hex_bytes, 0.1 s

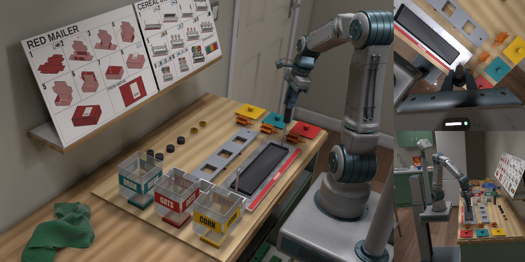R 367 750 1391, -18 98 -3, -21 0 98, 25. Base. Camera 967, 2 54 84, 100 -4 0

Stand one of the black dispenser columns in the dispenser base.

800800800800800800FFA800800800
